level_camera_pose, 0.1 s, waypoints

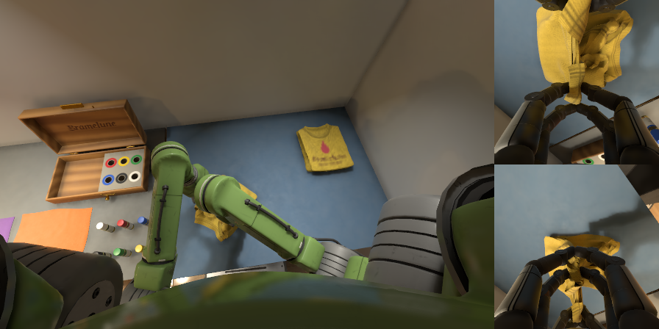R -34 660 175, 10 99 13, -55 16 -82, 0, tips 18 -7 144, 18 3 143, -18 8 144, -18 -9 145. L -144 662 249, 9 99 14, -55 16 -82, 2, tips 18 10 144, 18 -8 144, -18 -4 142, -18 5 142. Base. Head -6 63. Camera 782, 0 89 45, 100 0 0
R491665294510599513445516418000t500500500i500500500m500500500r500500500 L464665312509599514445516418002t500500500i500500500m500500500r500500500 B500500500 E500500

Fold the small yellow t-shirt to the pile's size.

R491666293t500520488i500473483m500470481r500533479 L463666312509599514445517418000t501481489i500529482m500526484r500474484
